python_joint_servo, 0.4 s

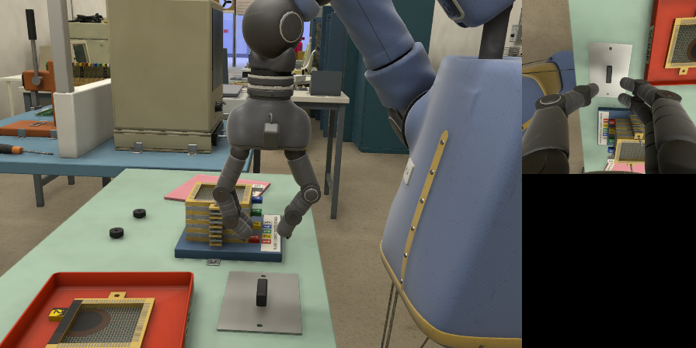R joints 146 -1 -106 118 -45 40 -140, 442 226 126, 1 0 -100, 100 -4 1, 34, tips 0 -29 177, 15 27 178, -15 27 178. Torso joints 462. Base. Camera 455 829 379, -1 -96 -29, -100 0 3
arm.servo_j([2.546, -0.022, -1.854, 2.053, -0.790, 0.703, -2.444])
arm.gripper.move(0.034)
arm.move_thumb(0.000, -0.029, 0.177)
arm.move_index(0.015, 0.027, 0.178)
arm.move_middle(-0.015, 0.027, 0.178)
torso.move(0.462)
base.move(0.000, 0.000, 0.000)

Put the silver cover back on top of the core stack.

arm.servo_j([2.493, -0.048, -1.875, 2.080, -0.779, 0.620, -2.425])
arm.move_thumb(0.000, -0.029, 0.176)
arm.move_index(0.015, 0.028, 0.178)
arm.move_middle(-0.015, 0.028, 0.178)
